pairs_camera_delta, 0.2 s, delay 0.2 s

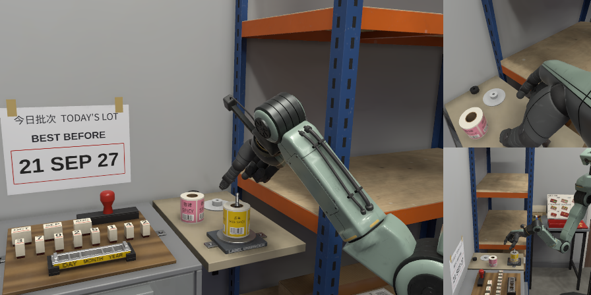R 35 69 930, -53 67 52, 57 -16 80, 45, tips 19 12 149, 20 99 150, 8 52 89, -14 49 79. Base. Camera 1270, 2 -98 -21

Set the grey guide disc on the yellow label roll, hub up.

position x=-5 y=+12 z=+78 rotation rx=+0.4 ry=+10.6 rz=+2.8 grip=+1 thumb thumb_x=+0 thumb_y=-1 thumb_z=+0 index index_x=+0 index_y=+1 index_z=+0 middle middle_x=+0 middle_y=+0 middle_z=+0 ring ring_x=+0 ring_y=+0 ring_z=+0 | base forward=+0 left=+0 turn_left=+0.0
